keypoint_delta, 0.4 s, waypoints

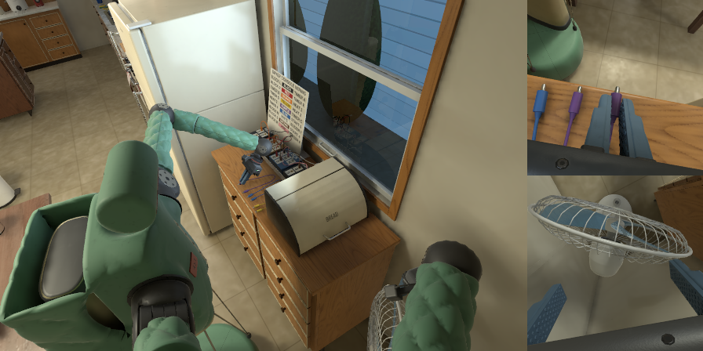R 272 713 282, 0 100 0, -29 0 96, 110. L -210 1101 1148, -58 75 -32, -46 1 89, 10. Base. Camera 1142, -6 68 73, 100 9 0

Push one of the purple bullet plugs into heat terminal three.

R499500500 L377434603599553531585551547 B500500500
